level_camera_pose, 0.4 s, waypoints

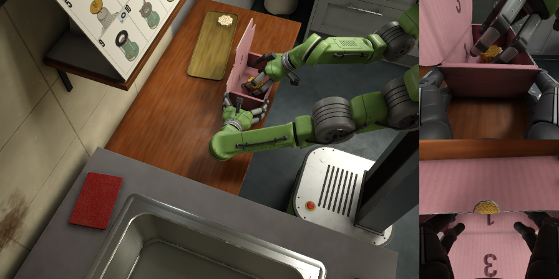R 150 957 839, -61 76 25, -38 0 -93, 92, tips 18 -52 146, 18 56 147, -18 51 146, -18 -52 146. L 126 982 759, 34 31 89, 93 0 -36, 114, tips 18 65 147, 18 -64 147, -18 -65 148, -18 65 148. Base. Camera 1831, 0 85 53, 100 0 0
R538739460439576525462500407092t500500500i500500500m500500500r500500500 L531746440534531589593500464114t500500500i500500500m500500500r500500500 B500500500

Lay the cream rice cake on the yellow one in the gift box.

R538733461439576525462500407088i500497500m500501500r500499500 L531746440534531589593500464099t500477503i500544501m500541501r500460501
